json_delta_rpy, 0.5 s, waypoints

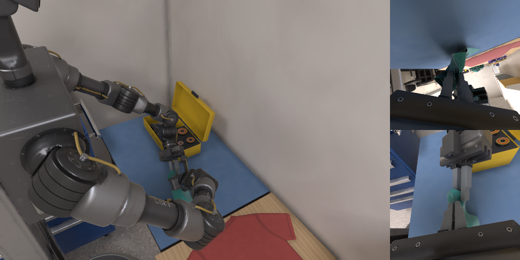R 460 49 100, 1 73 -68, 100 -1 0, 2. L 479 82 86, -24 -83 -50, 74 -49 46, 10. Base. Camera 88 -672 1072, 41 64 -65, 85 -52 3

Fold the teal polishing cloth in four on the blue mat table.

{"right": {"position": {"x": 0.0, "y": -0.1, "z": 0.0}, "grip": 0.00}, "left": {"position": {"x": -2.5, "y": 1.8, "z": -1.6}, "grip": 0.00}}
